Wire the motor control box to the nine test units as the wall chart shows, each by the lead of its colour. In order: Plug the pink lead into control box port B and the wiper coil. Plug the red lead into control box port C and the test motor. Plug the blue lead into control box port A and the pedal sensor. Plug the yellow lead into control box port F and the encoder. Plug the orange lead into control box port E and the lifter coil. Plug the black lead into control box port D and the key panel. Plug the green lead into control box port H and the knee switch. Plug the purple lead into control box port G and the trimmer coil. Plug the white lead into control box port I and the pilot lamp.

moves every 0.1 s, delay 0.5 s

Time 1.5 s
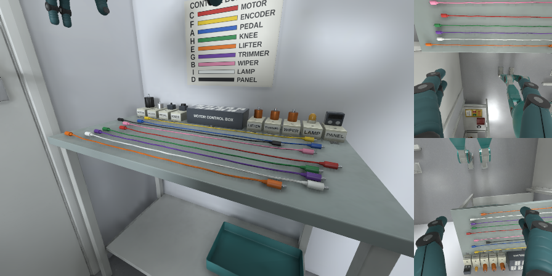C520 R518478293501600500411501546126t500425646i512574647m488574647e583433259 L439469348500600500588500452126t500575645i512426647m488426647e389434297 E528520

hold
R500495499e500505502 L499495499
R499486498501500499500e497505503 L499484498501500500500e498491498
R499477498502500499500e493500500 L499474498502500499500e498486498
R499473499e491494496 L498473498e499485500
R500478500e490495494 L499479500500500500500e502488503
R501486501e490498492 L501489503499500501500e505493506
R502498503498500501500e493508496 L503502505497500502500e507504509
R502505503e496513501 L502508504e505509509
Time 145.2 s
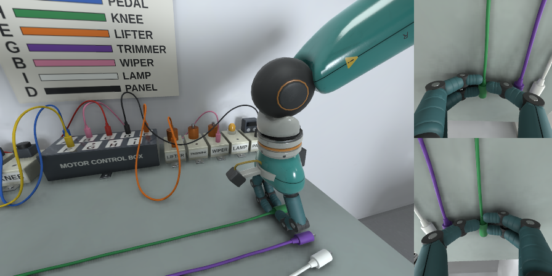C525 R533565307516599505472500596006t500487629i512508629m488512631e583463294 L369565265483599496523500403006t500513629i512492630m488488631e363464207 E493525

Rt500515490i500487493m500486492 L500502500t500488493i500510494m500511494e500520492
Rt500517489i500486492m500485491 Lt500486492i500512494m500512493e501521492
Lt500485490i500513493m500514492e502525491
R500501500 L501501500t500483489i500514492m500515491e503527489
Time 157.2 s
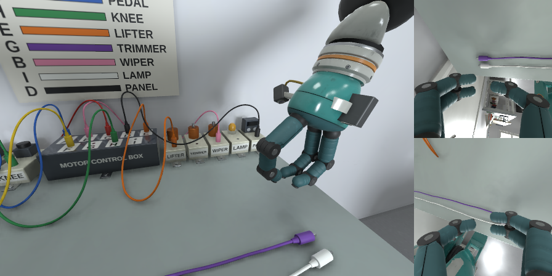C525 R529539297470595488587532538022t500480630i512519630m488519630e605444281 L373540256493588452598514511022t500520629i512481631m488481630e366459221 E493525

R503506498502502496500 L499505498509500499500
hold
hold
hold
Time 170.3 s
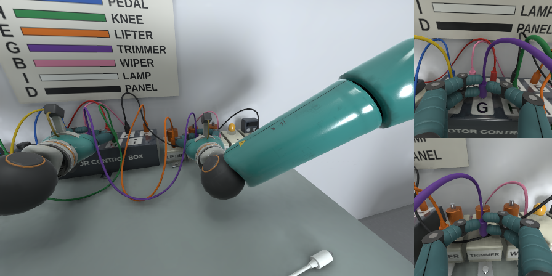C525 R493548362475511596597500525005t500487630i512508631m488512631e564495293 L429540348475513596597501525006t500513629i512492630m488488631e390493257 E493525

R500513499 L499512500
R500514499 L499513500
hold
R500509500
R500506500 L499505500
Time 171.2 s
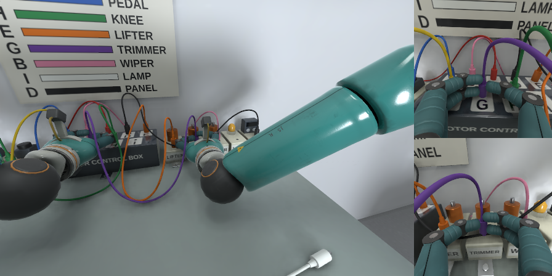C525 R492550362475510596597500525005t500488630i512508631m488512631e563497293 L429542348475512596597501525006t500512630i512492630m488488631e391494258 E493525

L499499500500500500500
Rt500514491i500488493m500487493 Lt500484489i500512493m500515491
Ri500489493 Lt500486490i500510494m500514492
Lt500486491m500513493
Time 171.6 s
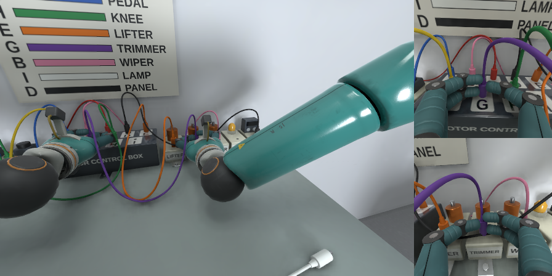C525 R493549361475512596597500525005t500488630i512508631m488512632e564495293 L429541348475514596597501525006t500513630i512492630m488488631e390493257 E493525

R500501500t500508494i500496496m500493495 L500500500t500491494i500505497m500508495
Rt500498499i500505499m500502498 L500501500t500500498i500496499m500500498
Rt500492501i500511500m500507499 Lt500505500i500492500m500495499
Rt500491501i500511500m500507499 Lt500506500i500491500m500494499
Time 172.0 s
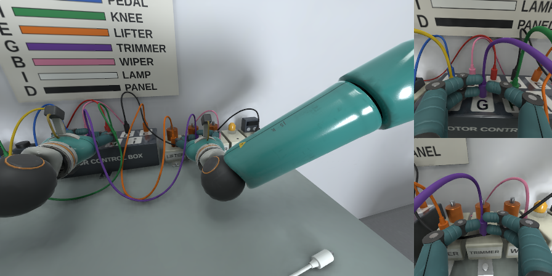C525 R493549361475512596597500525005t500487630i512508631m488512632e564495293 L429541347475514596597501525006t500513630i512492630m488488631e390493257 E493525

Rt500492501m500507500 Li500493501m500494500
R500504497t500497499m500505500 L501504497i500497501m500497500
R502502492t500500499i500501500m500504501 L502501490t500501500m500498501
R504499486m500502501 L504497481499501500500
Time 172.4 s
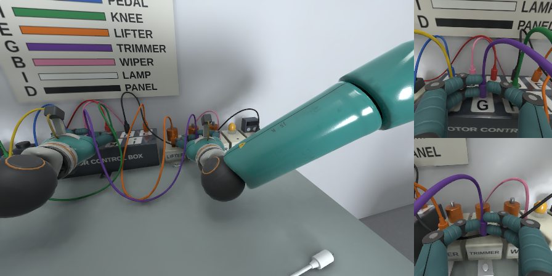C525 R493549361475511596597500525008t500487629i512510630m488513630e564495293 L429541347475513596597501525008t500514629i512490630m488488631e390493257 E493525

R506494477t500501500m500499500 L506490470498504499500t500499500m500501500
R508489471498497501500m500498500 L503484462495508497500t500499500m500501500
R510483468490487501500 L497479457490518494500
R512478467483478501500 L491477456485526491500
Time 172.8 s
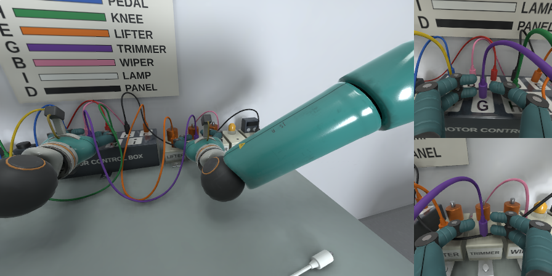C525 R493549360475512596597500525024t500479630i512519631m488520630e564495293 L430541347475513596597501525019t500519629i512482630m488482630e389493256 E493525

R513475466481473502500 L486479456484528492500
R514478465480471502500 L483483457483527494500e474435434
R516480466482470501500 L479487458483525496500e486442437
R518481466484469501500e550463473 L476489460483524497500
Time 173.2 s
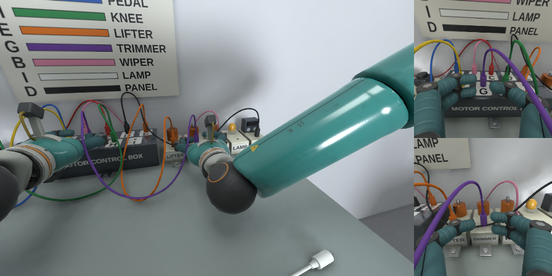C525 R495546352473513596596501527023t500479629i512519631m488521631e569493293 L431537335481517597598500519019t500518629i512482631m488483631e383488251 E493525

R520484467488471499500e545478471 L474494460482521501500
R521490467491474497500 L472497460482519504500
R522492469494475495500 L473496461482517505500
R528497469498474491500 L467501457480517510500
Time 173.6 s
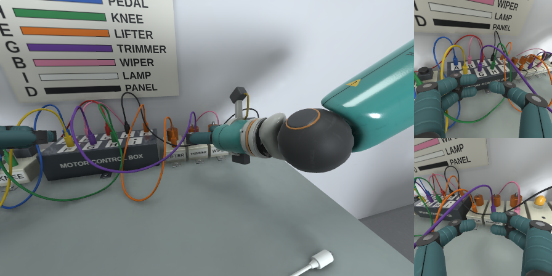C525 R500537337442534574581514557023t500480629i512519631m488519630e593472291 L427528317520538590598490482018t500518629i512483631m488483631e367462226 E493525

R533501468502473486500 L461506453478517514500
R533506469505475481500 L458510451478517518500
R532510473508476476500 L457514453479517520500
R531514477509478472500 L459517457482517521500
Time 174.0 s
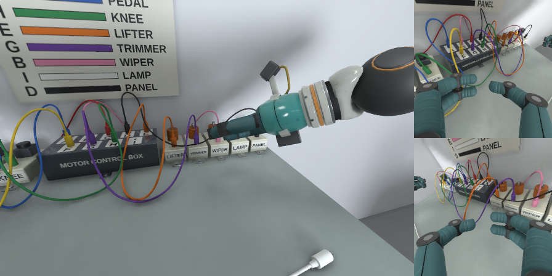C525 R507530321419545537552526581023t500480629i512519630m488519630e613462280 L417525299545558568588483456018t500518629i512483631m488483631e366448203 E493525

R530516479509480469500 L462518460484518520500
R528517481510481468500 L466518463487519520500
R525517483509482468500 L468519465490521520500
R522519483508483467500 L471521466492523520500
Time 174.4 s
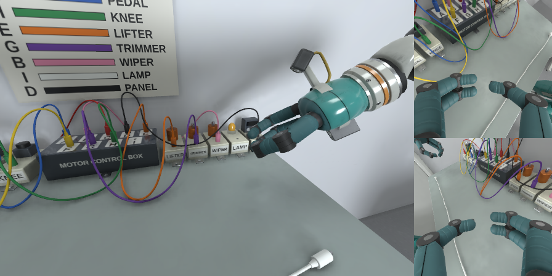C525 R521531306423564506520514597023t500480629i512519630m488519630e623459268 L400528276542585532578485439018t500518629i512483631m488483631e367444190 E493525

R519520483507483467500 L473522468494523519500
R515520484506484470500 L478523471496521517500
R511520487505487474500 L482522476497519515500
R507517491504490481500 L489519483498515511500
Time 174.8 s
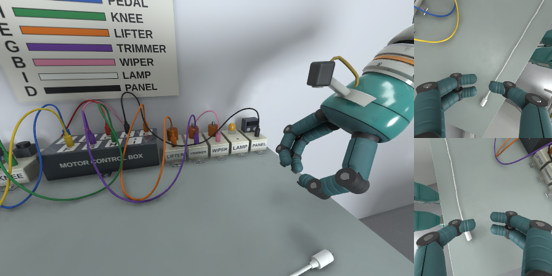C525 R534538296457590499492497600023t500480629i512519630m488519630e619450271 L384536259520598505562492422018t500518629i512483631m488483631e368443189 E493525

R503513495502493487500 L494515490499510507500
R502507497501497493500 L497508495500505504500
hold
R500500500 L500500500
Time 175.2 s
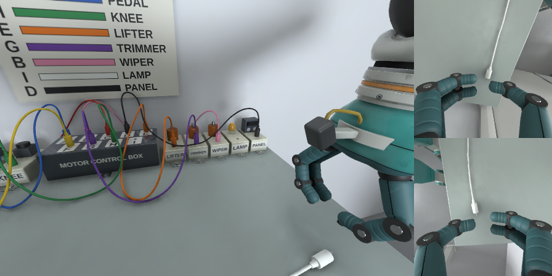C525 R543547289500600503466497594023t500480629i512519630m488519630e604450283 L373546245493600496535499406018t500518629i512483631m488483631e368443188 E493525

hold
hold
hold
R496505498 L504505501t500502500i500498500m500498500
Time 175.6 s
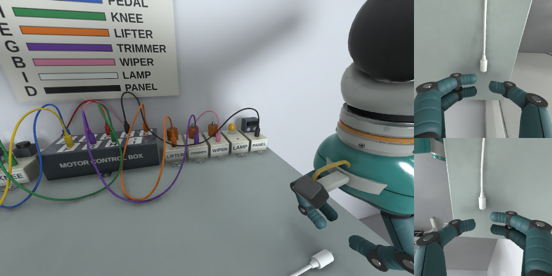C525 R545551287516599507459500591023t500480629i512519630m488519630e597452288 L370551242483599497523500403018t500518629i512483631m488483631e368443188 E493525

R491511496500501500500 L509511502499499500500
R488517495 L512517502
R489519496500501500500 L511519502500498500500
R493518497500501500500 L507518501
R497515498 L504515500
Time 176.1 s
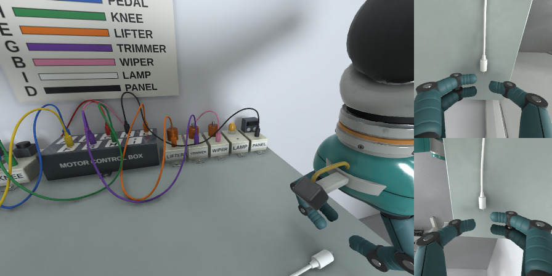C525 R545551287516599507459500591023t500480629i512519630m488519630e597452288 L370551242483599497523500403018t500518629i512483631m488483631e368443189 E493525

R499512499 L502512500
R500509500 L500509500
R500507500 L499507500
R500506500 L499506500
